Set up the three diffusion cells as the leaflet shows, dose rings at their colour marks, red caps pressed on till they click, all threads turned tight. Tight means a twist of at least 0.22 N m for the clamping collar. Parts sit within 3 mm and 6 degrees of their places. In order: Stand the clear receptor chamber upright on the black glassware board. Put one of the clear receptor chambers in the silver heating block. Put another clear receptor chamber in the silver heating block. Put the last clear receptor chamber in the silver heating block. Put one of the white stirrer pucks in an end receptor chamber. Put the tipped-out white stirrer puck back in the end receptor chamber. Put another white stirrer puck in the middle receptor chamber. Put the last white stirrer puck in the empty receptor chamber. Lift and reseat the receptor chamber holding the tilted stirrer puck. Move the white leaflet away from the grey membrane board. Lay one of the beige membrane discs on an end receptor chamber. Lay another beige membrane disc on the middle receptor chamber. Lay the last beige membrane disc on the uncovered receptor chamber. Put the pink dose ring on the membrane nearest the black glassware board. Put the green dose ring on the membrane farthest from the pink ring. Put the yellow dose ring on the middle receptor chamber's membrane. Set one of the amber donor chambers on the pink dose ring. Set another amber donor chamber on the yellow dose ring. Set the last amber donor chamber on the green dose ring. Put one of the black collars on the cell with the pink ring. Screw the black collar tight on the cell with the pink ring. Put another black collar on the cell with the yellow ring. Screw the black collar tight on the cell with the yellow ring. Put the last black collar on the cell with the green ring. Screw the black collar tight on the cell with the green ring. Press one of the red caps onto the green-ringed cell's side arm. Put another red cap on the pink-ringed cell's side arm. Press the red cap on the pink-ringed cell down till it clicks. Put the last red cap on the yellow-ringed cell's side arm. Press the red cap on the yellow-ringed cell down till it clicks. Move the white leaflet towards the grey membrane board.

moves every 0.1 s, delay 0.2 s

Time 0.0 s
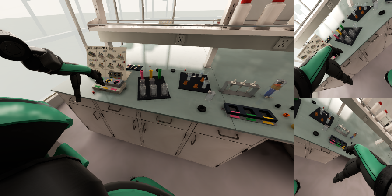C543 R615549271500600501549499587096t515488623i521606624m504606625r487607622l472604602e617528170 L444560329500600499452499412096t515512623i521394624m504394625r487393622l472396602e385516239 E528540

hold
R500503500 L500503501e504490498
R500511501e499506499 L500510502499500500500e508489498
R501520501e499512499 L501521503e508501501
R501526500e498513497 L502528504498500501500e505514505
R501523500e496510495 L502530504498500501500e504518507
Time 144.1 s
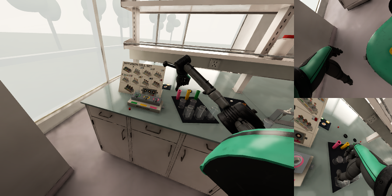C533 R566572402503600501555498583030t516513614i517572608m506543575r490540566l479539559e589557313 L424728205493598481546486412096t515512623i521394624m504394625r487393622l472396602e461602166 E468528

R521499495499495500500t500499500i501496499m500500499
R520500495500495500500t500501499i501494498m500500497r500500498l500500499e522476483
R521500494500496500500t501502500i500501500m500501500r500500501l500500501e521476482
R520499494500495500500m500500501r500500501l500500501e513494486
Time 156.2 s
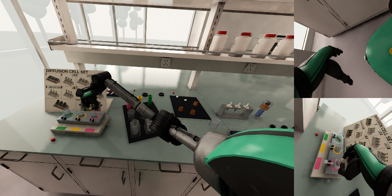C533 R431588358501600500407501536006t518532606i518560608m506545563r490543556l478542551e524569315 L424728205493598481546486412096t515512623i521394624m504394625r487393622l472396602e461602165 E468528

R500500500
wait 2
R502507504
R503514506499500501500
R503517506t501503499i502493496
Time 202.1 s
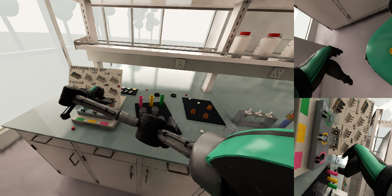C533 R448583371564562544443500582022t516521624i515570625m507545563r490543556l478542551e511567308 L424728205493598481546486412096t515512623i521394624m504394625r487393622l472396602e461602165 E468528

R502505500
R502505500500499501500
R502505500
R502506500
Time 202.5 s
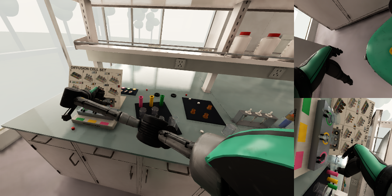C533 R449584371564562545443499582022t516521624i515570625m507545563r490543556l478542551e512568308 L424728205493598481546486412096t515512623i521394624m504394625r487393622l472396602e461602165 E468528

R502506500501499500500
R501505500
R501505500
R500505500
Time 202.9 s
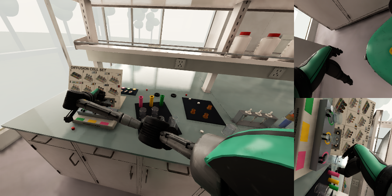C533 R449587371563562546442499581022t516521624i515570625m507545563r490543556l478542551e513570308 L424728205493598481546486412096t515512623i521394624m504394625r487393622l472396602e461602165 E468528

R500506500
R500506500
R500506500
R500505500
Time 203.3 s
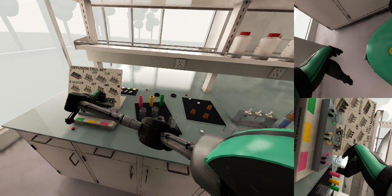C533 R449589371563562546442499581022t516521624i515570625m507545563r490543556l478542551e514571308 L424728205493598481546486412096t515512623i521394624m504394625r487393622l472396602e461602165 E468528

R500505499
R500505499t500522494
R500506500
R500506500
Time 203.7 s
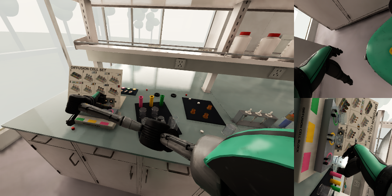C533 R449592371563562546441499581022t515521624i515570625m507545563r490543556l478542551e514572307 L424728205493598481546486412096t515512623i521394624m504394625r487393622l472396602e461602165 E468528

R500506500
R500505500
R500505500
R500505500
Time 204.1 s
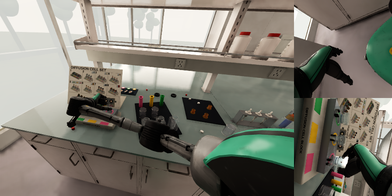C533 R449594371563562546442499581021t514521624i515571625m507545563r490543556l478542551e514573307 L424728205493598481546486412096t515512623i521394624m504394625r487393622l472396602e461602165 E468528

R500505500t502521495
hold
hold
R501501500
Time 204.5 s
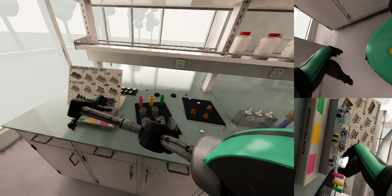C533 R449596371563562547441498581021t514521624i515571625m507545563r490543556l478542551e514574306 L424728205493598481546486412096t515512623i521394624m504394625r487393622l472396602e461602166 E468528

hold
Rt502519496i503480495
Rt501508499i501491499
Rt500499500i500501500
hold
Rt500499500i500501500
Rt500498500i500501500
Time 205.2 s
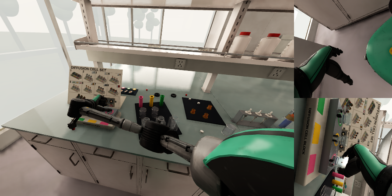C533 R449596371563562547441498581024t514520624i515573626m507545563r490543556l478542551e514574306 L424728205493598481546486412096t515512623i521394624m504394625r487393622l472396602e461602166 E468528

Rt500496500i500503500
Rt501494500i501507500m500499505r500498504l501498502
Rm500498507l501497503
Rm500499508r500498506l500499504
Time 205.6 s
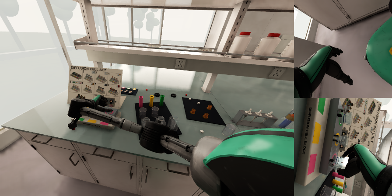C533 R449596371563562546442499581030t514516624i515577626m507544564r490542557l478541552e514574306 L424728205493598481546486412096t515512623i521394624m504394625r487393622l472396602e461602165 E468528

Ri500501500m500500506r500500504l500499504
R500495500m500501504r500500504
R500488500
R500481500r500500502l501500502
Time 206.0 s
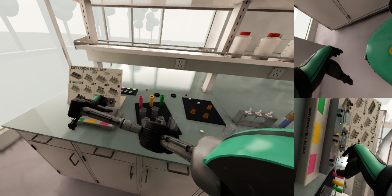C533 R449596371563562546442499581034t515513624i515580626m507543573r490541563l478539557e514574306 L424728205493598481546486412096t515512623i521394624m504394625r487393622l472396602e461602165 E468528

R500477500m500500501r500500502
R500482500
R500491500r500499501l500500501
hold
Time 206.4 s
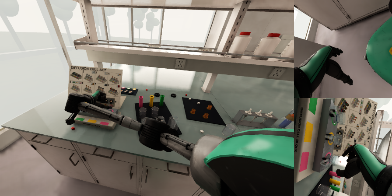C533 R449588371563562547441498581034t515513624i515580626m507544574r490541565l479539558e514572307 L424728205493598481546486412096t515512623i521394624m504394625r487393622l472396602e461602165 E468528

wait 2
Rt500499500i500502500
Rt500493501i499509501
Rt500483501i500518500
Rt500479499i500518499
Rt500483498i500515497
